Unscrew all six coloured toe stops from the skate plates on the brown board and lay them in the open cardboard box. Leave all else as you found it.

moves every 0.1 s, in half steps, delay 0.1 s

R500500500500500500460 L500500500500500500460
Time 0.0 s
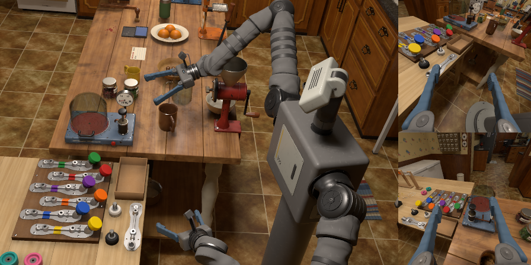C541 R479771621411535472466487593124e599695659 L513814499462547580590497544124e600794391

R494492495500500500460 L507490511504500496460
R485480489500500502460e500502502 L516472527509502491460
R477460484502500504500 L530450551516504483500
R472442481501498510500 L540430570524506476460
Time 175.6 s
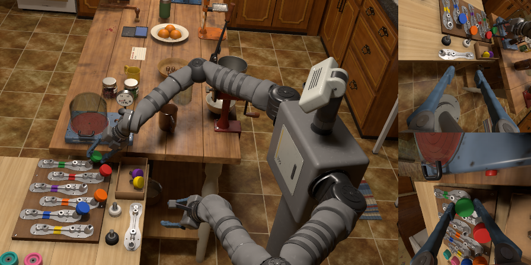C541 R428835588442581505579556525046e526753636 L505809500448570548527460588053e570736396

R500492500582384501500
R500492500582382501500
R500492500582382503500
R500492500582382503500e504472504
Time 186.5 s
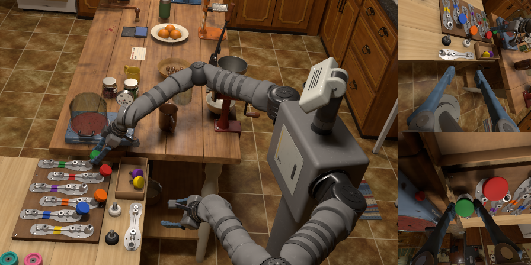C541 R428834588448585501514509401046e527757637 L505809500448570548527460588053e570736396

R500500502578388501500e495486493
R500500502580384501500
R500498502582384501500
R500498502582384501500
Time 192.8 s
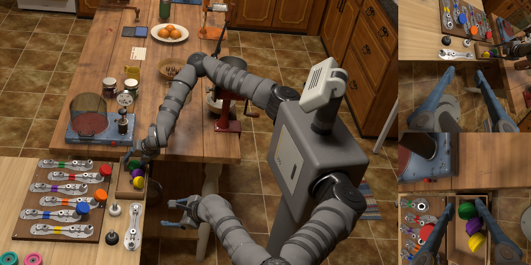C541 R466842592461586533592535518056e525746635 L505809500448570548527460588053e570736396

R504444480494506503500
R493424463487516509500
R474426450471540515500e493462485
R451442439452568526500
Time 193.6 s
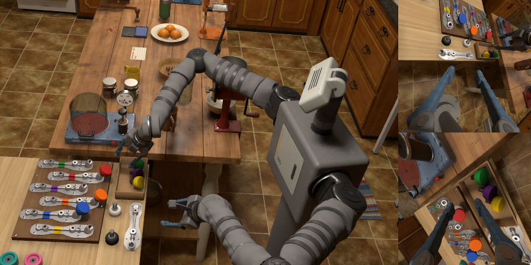C541 R457827579459588522579547460054e524740632 L505809500448570548527460588053e570736396

R459494468465544513500
hold
R491498493
hold
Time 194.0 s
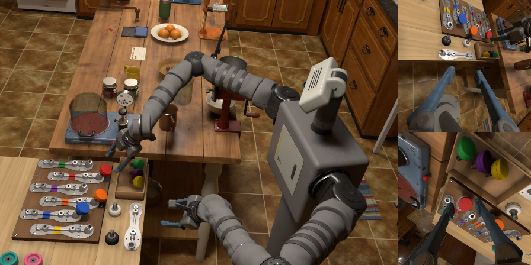C541 R449826573457589514557539428054e522742630 L505809500448570548527460588053e570736396

hold
R500500500500500500500
R500502500500502500504
R496508500494508501500
R488516499486514505500
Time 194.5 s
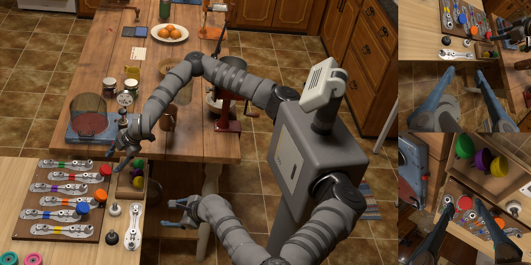C541 R448826573457589514556539427054e522742630 L505809500448570548527460588053e570736396

R482524498473526508500
R476532500465538511500
R474536498457550512500e507526515
R474534498451560512500
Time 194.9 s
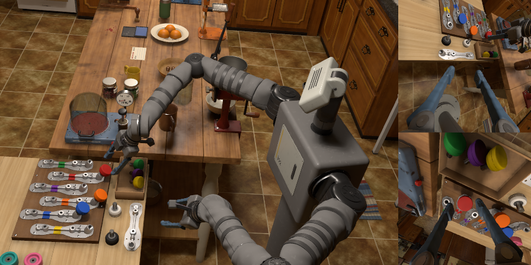C541 R446829573455589509544531416058e522745631 L505809500448570548527460588053e570736396

R476532498449566512500
R480526500449568512500
R484520499453564508500
R488514499459558506500
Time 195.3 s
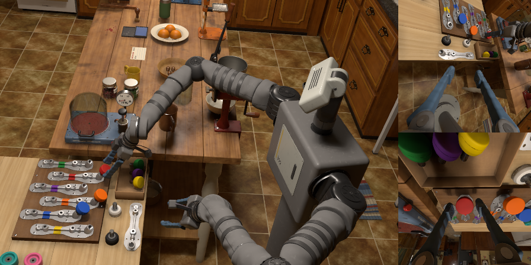C541 R442835572451587501508506401058e523750633 L505809500448570548527460588053e570736396

R492510499468544503500
R496506500478532502500
R498502502488518501500
hold
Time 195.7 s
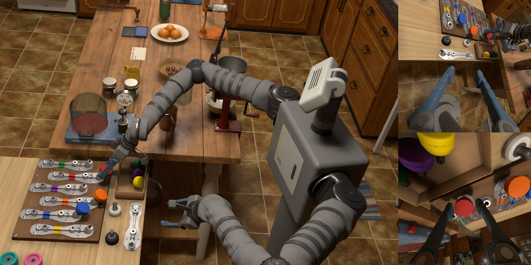C541 R440837572448586498479485403058e524753634 L505809500448570548527460588053e570736396

R500500500
hold
hold
R500500500500498500479
R500500500502494500500
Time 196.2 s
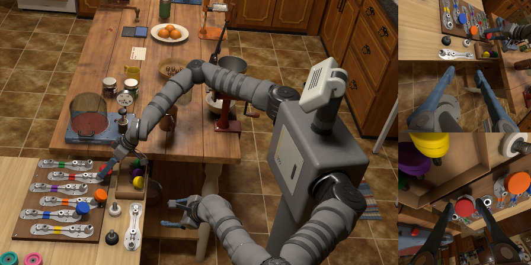C541 R440837572448585498476483404058e524753634 L505809500448570548527460588053e570736396

R500500500510486501500
R500500500520472502500
R500500500542442502500e491484487
R500500500562412501500e487478483
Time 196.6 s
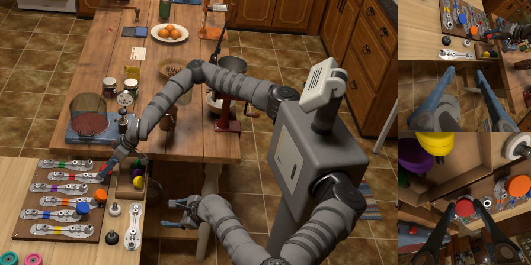C541 R440837572448585498483487402046e524753634 L505809500448570548527460588053e570736396

R500500500578390501500
R500500502582382501500
R500500502584380501500
R500498502584380501500e491478485
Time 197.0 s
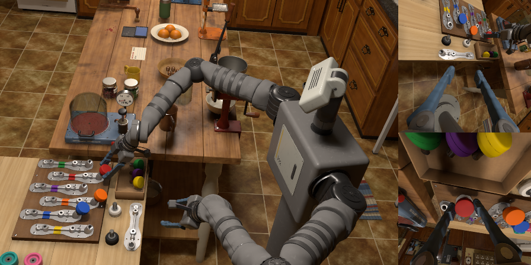C541 R440837572447585502538526411046e523750632 L505809500448570548527460588053e570736396

R498498502584380501500e493476487
R498498502584382501500e495476490
R498496502584382501500e497476492
R498496502584380501500e500488500
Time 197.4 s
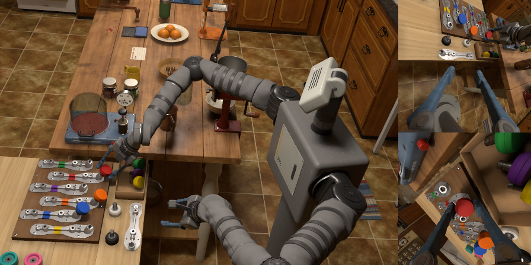C541 R440837572444583505580555476046e521746629 L505809500448570548527460588053e570736396

R498496502584380501500e503496506
R498494502584380503500e507498511
R498494502584380503500e509502515
R498494500584380501500e509498517
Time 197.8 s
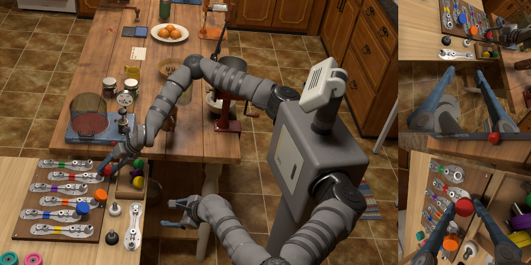C541 R440837572440580504567547558046e522745630 L505809500448570548527460588053e570736396

R498492500584380503500e510502519
R498492500582380503500e512502519
R500492500582380503500e511498517
R500492498582380501500e507484509
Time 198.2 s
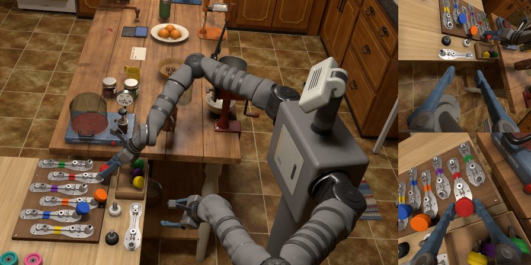C541 R440837572438578500508506600046e523745632 L505809500448570548527460588053e570736396

R500492498582380501500e502470500
R500492498582380501500e499458490
R500492498582378501500e495450484
R502492498578384501500
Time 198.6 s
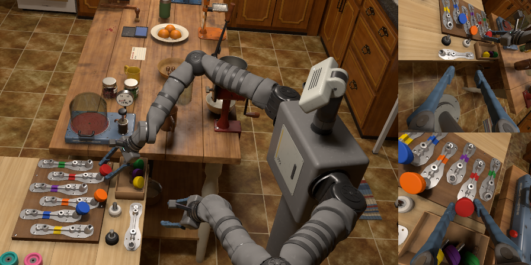C541 R440837572439579495444461573046e523742632 L505809500448570548527460588053e570736396

R502492498556418501500
R502492498530456501500
hold
hold
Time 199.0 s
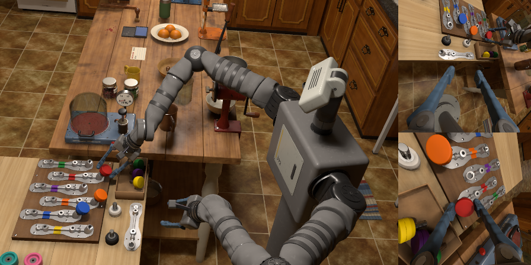C541 R440837572442581493419444518046e522735629 L505809500448570548527460588053e570736396

hold
hold
R502492496496502500510
R502492496490512499500e507516515
R500494496468546499500e513552533
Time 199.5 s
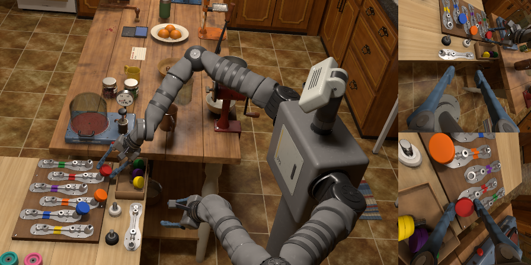C541 R440837572442581493419444516046e522735629 L505809500448570548527460588053e570736396

R500494498444582499500e515564535
R502498504426610495500
R499504506418620495500
R500504504416622497500
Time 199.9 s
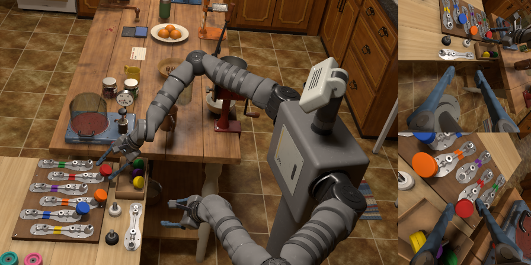C541 R440836572440580495433454558056e524744633 L505809500448570548527460588053e570736396

R500504502416624497500
R500504502416624497500
R500504500414622496500
R500504502414622498500e502526500
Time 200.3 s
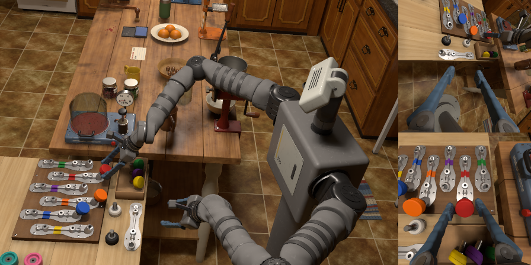C541 R440836572440580499493497600056e525750635 L505809500448570548527460588053e570736396

R500504502414622498500
R498500500414622498500
R500502500414622498500
R500500502414624498500
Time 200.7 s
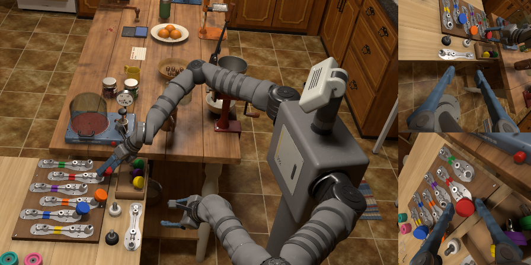C541 R440836572441581501558542570056e525755635 L505809500448570548527460588053e570736396

R500502502416624499500e502520498
R500500500416624499500e500518498
R500502500416624499500e500518498
R502500500416624499500e502520500
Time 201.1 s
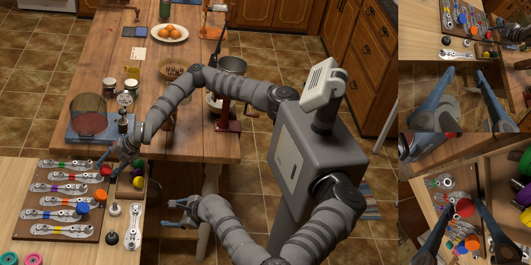C541 R440837572443582502581557489056e525759635 L505809500448570548527460588053e570736396

R502502500416624497500e504518500
R500500500416624497500
R500500500416622497500
R500500498414622496500
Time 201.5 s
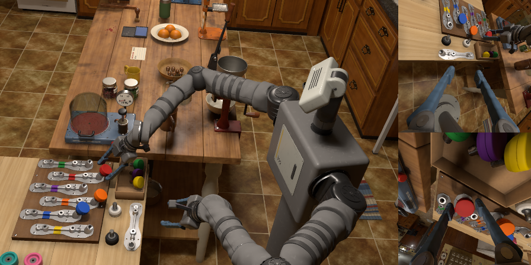C541 R440837572446584502545531417056e526762635 L505809500448570548527460588053e570736396

R500500498418616495500
R500500500442582497500
R500500500468544497500
hold
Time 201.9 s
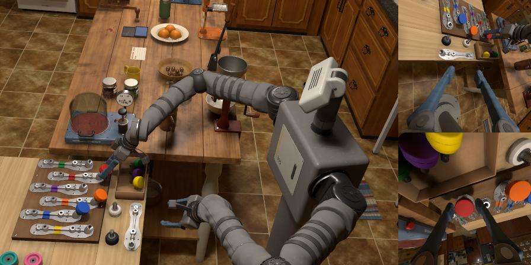C541 R440837572448585498483487402056e527765636 L505809500448570548527460588053e570736396

hold
hold
hold
R500500500502498500481
R500500500504496500500
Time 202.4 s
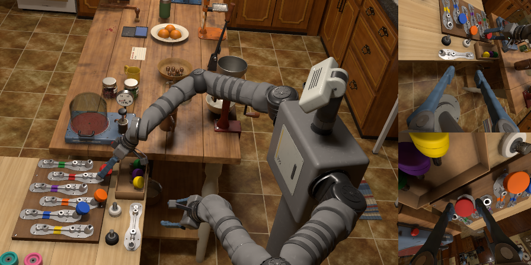C541 R440837572448585497476482404056e528766636 L505809500448570548527460588053e570736396

R500500500510486501500
R500500500520472502500e494488495
R500500500542442502500
R500500500562412501500
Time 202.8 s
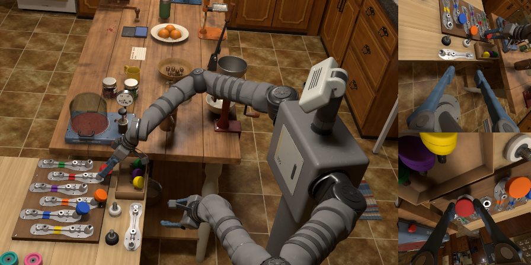C541 R440837572448585498486490401046e527765636 L505809500448570548527460588053e570736396

R500500500576392501500
R500500502582384501500
R500500502584382501500
R500500502584380501500e493480493
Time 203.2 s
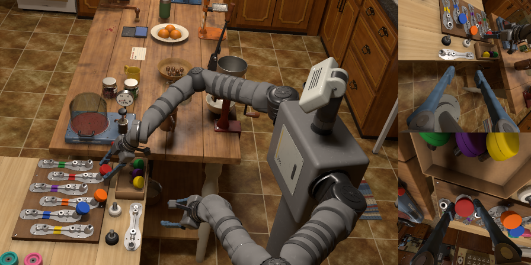C541 R440837572447585503545531416046e526763634 L505809500448570548527460588053e570736396

R500498502584380501500e494478495
R500498502584380501500e496478498
R500496504584380501500e498480502
R498496504584380501500e500478504
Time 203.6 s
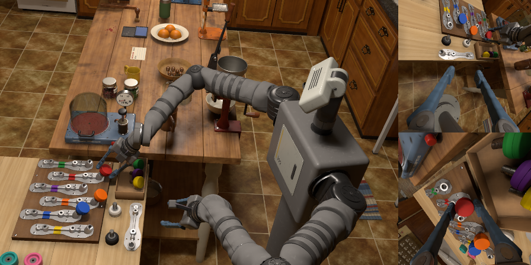C541 R440837572443582505581557487046e525759633 L505809500448570548527460588053e570736396

R498496504584380501500e501478506
R498494502584382501500e501476506
R498494502584382503500e503474508
R498492502584380503500
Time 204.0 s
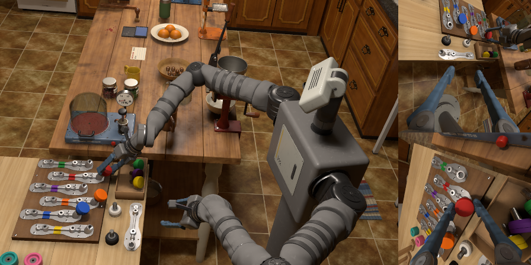C541 R441837572440580504561543566046e525756634 L505809500448570548527460588053e570736396

R498492502584380503500
R498492500584380503500
R498492500584380503500
R498490498584380503500
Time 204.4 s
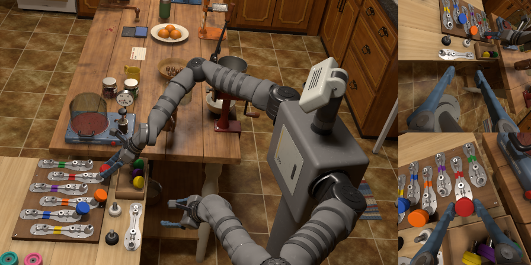C541 R441837572438579499499500600046e525752635 L505809500448570548527460588053e570736396

R500490498582380503500e498456496
R500490498582380501500
R500492496582380501500
R500492496578386501500
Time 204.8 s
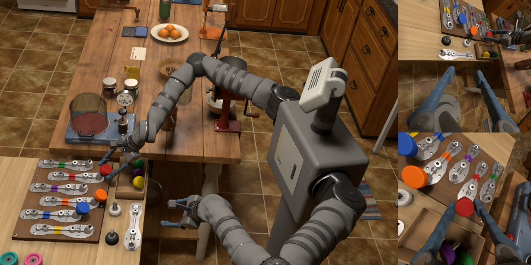C541 R441837572440580495438457565046e524745634 L505809500448570548527460588053e570736396

R500492496556418501500
R500492496530454501500
hold
hold
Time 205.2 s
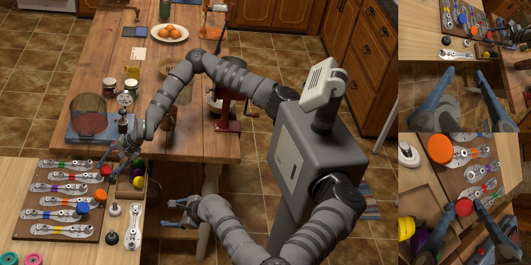C541 R440837572442581494419444517046e523740632 L505809500448570548527460588053e570736396

hold
hold
R502492496496504500510
R500492496490512501500
R500492496468546499500
